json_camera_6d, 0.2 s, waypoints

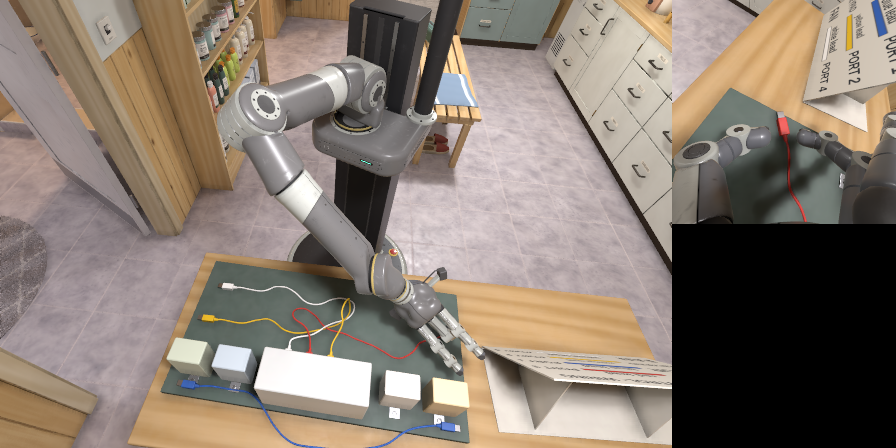R 279 245 877, 71 50 50, 19 54 -82, 31, tips 0 -28 158, 30 124 157, 0 26 161, -30 125 157. Base. Camera 886, 4 -63 -78
{"arm": {"position": [0.279, 0.245, 0.877], "rotation": [0.675, -0.679, -0.289, 0.193, 0.541, -0.819], "gripper": 0.031, "thumb": [0.000, -0.028, 0.158], "index": [0.030, 0.124, 0.157], "middle": [0.000, 0.026, 0.161], "ring": [-0.030, 0.125, 0.157]}, "base": [0.000, 0.000, 0.000]}

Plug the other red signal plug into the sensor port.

{"arm": {"position": [0.281, 0.249, 0.878], "rotation": [0.689, -0.668, -0.280, 0.221, 0.562, -0.797], "gripper": 0.026, "thumb": [0.000, -0.026, 0.157], "index": [0.030, 0.123, 0.158], "middle": [0.000, 0.022, 0.159], "ring": [-0.030, 0.123, 0.158]}, "base": [0.000, 0.000, 0.000]}
